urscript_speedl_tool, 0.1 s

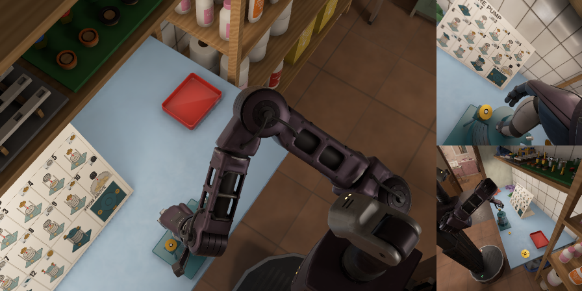R -91 1100 277, 1 100 0, -71 0 70, 36, tips 13 16 104, 20 64 105, 6 64 105, -9 34 56, -18 33 50. Base. Camera 1305, 1 91 41, 100 -1 0

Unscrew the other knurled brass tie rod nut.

speedl(in_tool([0.081, -0.021, 0.024, 0.05, 0.07, 0.24]), a=5)
rq_move(142)
set_thumb([0.000, 0.000, 0.000])
set_index([0.000, 0.000, 0.000])
set_middle([0.000, 0.000, 0.000])
set_ring([0.000, 0.000, 0.000])
set_little([0.000, 0.000, 0.000])
set_base([0.000, 0.000, 0.00])
